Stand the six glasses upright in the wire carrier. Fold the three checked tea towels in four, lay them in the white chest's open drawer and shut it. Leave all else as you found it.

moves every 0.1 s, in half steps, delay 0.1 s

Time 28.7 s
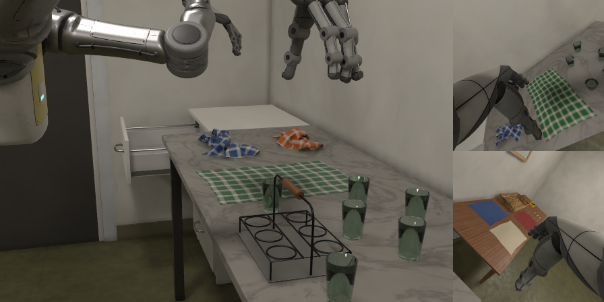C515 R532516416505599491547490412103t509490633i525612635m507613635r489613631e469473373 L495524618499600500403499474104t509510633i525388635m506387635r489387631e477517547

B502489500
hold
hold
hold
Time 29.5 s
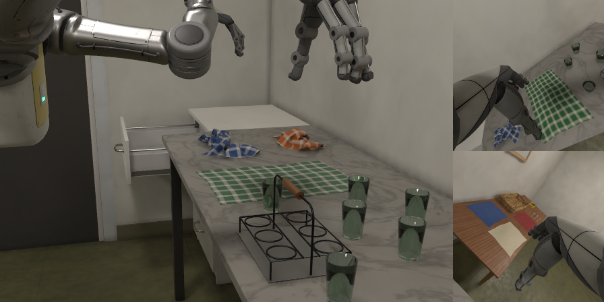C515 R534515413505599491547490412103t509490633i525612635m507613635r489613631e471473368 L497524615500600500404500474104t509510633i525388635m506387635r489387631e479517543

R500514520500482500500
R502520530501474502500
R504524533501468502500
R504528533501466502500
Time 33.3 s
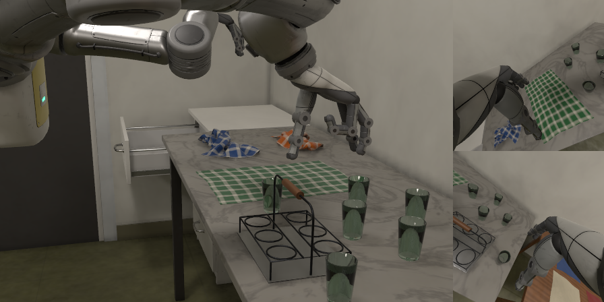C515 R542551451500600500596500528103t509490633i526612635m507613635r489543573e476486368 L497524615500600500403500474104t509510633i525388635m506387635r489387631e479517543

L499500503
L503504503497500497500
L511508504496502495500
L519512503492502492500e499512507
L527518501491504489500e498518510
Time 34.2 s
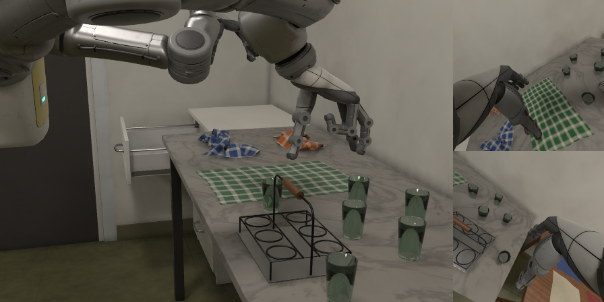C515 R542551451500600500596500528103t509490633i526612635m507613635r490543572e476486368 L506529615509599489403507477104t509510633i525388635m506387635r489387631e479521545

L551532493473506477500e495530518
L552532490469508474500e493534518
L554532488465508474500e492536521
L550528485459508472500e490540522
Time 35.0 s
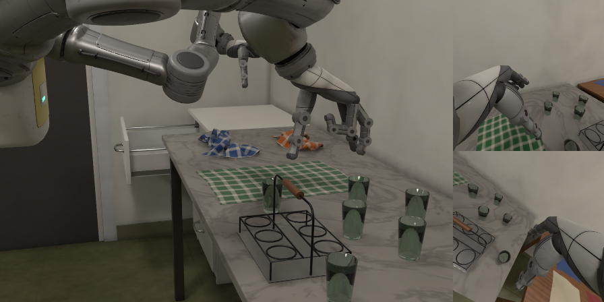C515 R542551451500600500596500528103t509490633i526612635m507613635r490543572e476486368 L530541608536573442407530480104t509510633i525388635m506387635r489387631e475535554

L507488501455510461500e483544525
L479432546499492433500e485532526
L446364591559462409500e493514523
L414308607599442402500
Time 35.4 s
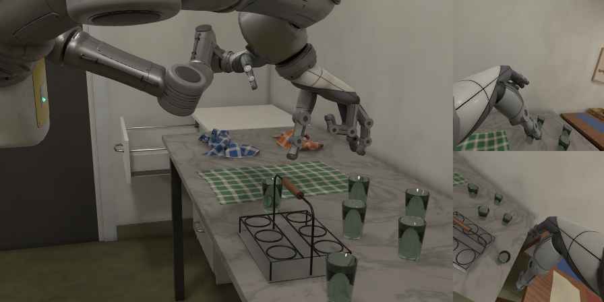C515 R542552451500600500596500528103t509490633i526612635m507613635r490543572e476486368 L533535609552543426420554475104t509510633i525388635m506387635r489387631e472543559

L411288587607456421500e490502578
L437310545595484452500e477506617
L467352505583502479500e462508634
L485392476574512494500e451508633
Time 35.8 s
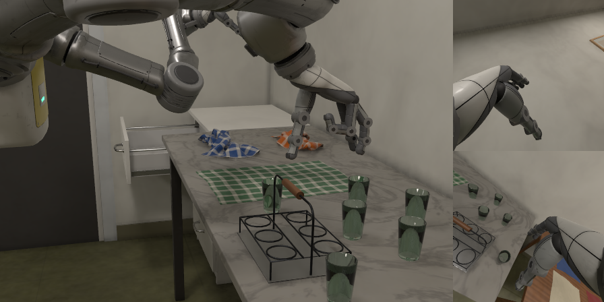C515 R542551450500600500596500528103t509490633i526612635m507613635r490543572e476486368 L520499627588539473462592509104t509510633i525388635m506387635r489387631e470543574

L494430450571518504500e442506628
L502466434568522512500e435502620
L507504431561522519500e427498613
L512516451538514523500e417492610
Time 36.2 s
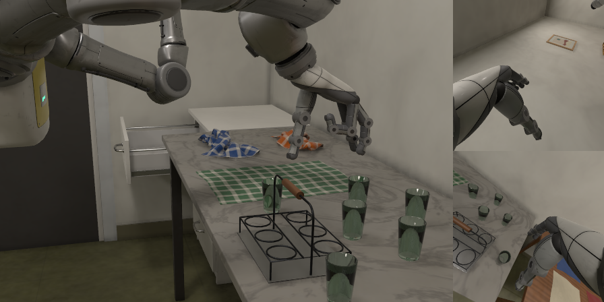C515 R542552451500600500596500528103t509490633i526612635m507613635r490543572e476486368 L518480621587549489466573559104t509510633i525388635m506387635r489387631e458544601

L514508483506498519500e409486607
L518498505482486514500e406478600
L517502514473482514500e404472590
L517514514472480512500e404468579
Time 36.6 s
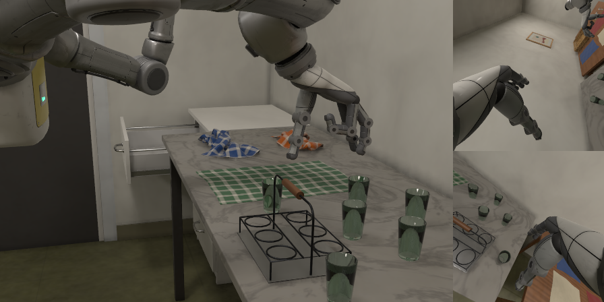C515 R542551451500600500596500528103t509490633i526612635m507613635r490543572e476486368 L521482614576565496457556571104t509510633i525388635m506387635r489387631e439540624

L516526517472482512500e405466568
L512538519473484514500e409464557
L507558517479488522500e419454549
L496594502494496537500e435450537
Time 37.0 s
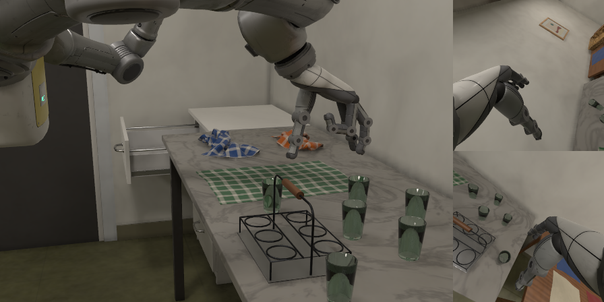C515 R542551451500600500596500528103t509490633i526612635m507613635r490543572e476486368 L525488618569572492442562552104t509510633i525388635m506387635r489387631e419532639

L482620493508504549500e455450526
L466624493512508554500e473450518
L454612500512508554500e478452514
L448596510512506547500e479456511
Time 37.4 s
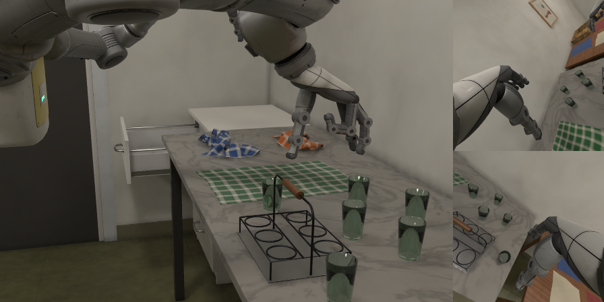C515 R542551451500600500596500528103t509490633i526612635m507613635r490543572e476486368 L521512617543590493425540553104t509510633i525388635m506387635r489387631e407521645

L447578514509504542500e482466508
L450564515506502534500e487472506
L455550513504502529500e491476504
L464536511503502523500e494484502
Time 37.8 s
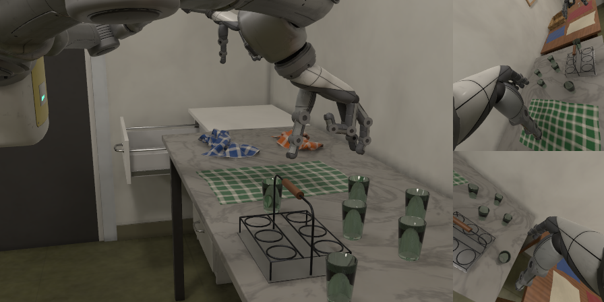C515 R542551451500600500596500528103t509490633i526612635m507613635r490543572e476486368 L509530620513599498419511557104t509510633i525388635m506387635r489387631e402513647

L475524507503500516500e498492501
L485512505502500510500e506494499
hold
hold
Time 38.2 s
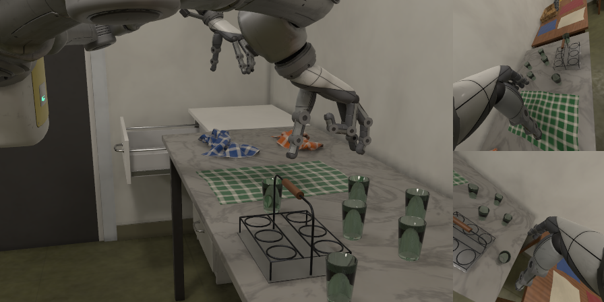C515 R542551451500600500596500528103t509490633i526612635m507613635r490543572e476486368 L503537622500600500418500558104t509510633i525388635m506387635r489387631e400510648

hold
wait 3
L497498497
L495496498
L495496498
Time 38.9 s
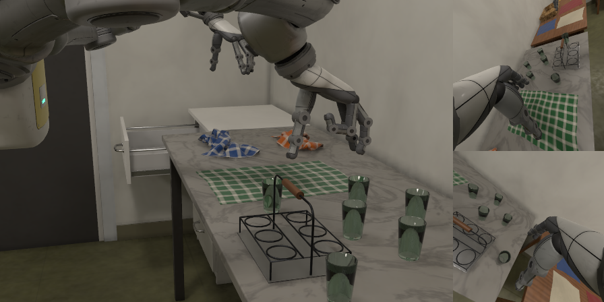C515 R542551451500600500596500528103t509490633i526612635m507613635r490543572e476487368 L503536622500600500419500558104t509510633i525388635m506387635r489387631e400510648

hold
hold
hold
R503516501502508499500t500501500i500499500m500499500
R506536504506516499500t500503501i500498501m500498500
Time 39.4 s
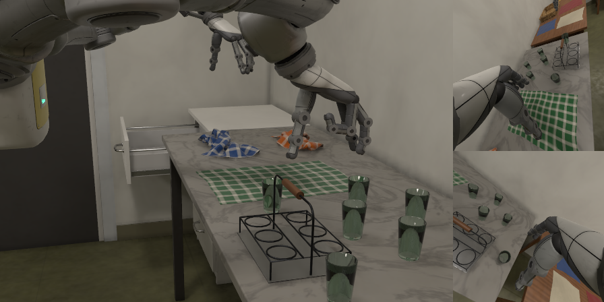C515 R542551451500600500596500528103t509490633i526612635m507613635r490543572e476487368 L502536622500600500418500558104t509510633i525388635m506387635r489387631e400510648

R511554504511524500500t500503501m500499500
R513564505511528500500t500511502i500495501m500495500r500500498e526526515
R515568504512532497500t500501500i500499500m500499500r500500499
R514570507512532497500t500502500i500497500m500496500
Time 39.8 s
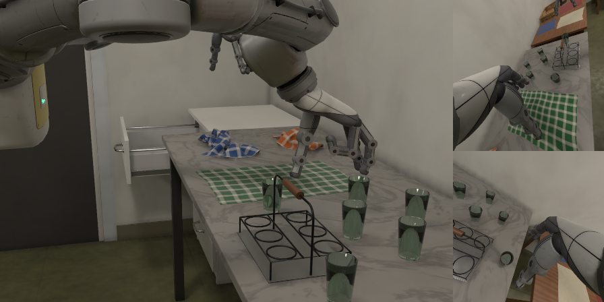C515 R544562452501600506599499512099t509494634i526609636m506611635r490543571e479491370 L502536622500600500418500558104t509510633i525388635m506387635r489387631e400510648

R514570507513532499500t500500499i500497499m500495500 L497500499
R516568506513532499500
R515568504510532498500t500502500i500496500m500495500
R513568505510532498500t501503500i500496500m500495500
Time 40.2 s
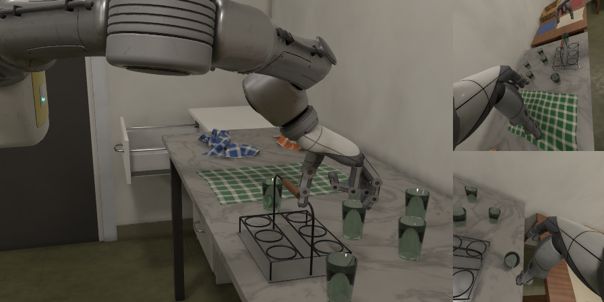C515 R548577454504599515599498488090t510498634i526604635m506605635r490543571e485500374 L503536622500600500419500558104t509510633i525388635m506387635r489387631e400510648

R511564506510530498500i500496500
R511558506510526498500i500496500m500497500
R508544503508520499500t500503500i500498500
R505532502506516499500t500508501i500495501m500495500r500500499
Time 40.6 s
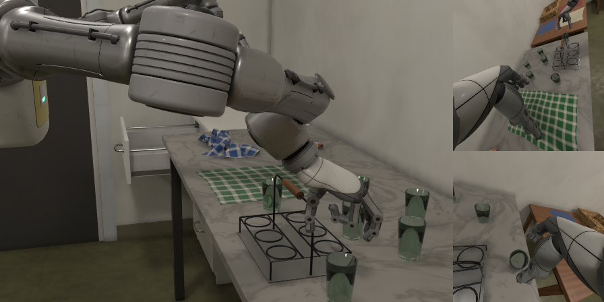C515 R552591456508597522594499467083t510501634i526600635m506600635r490543571e489511379 L503536622500600500419500558104t509510633i525388635m506387635r489387631e400510648

R503516501t501520500i499490500m500489499r500500497
Rt500499499i500501500m501500500r500500501
R497498499t499494499
hold
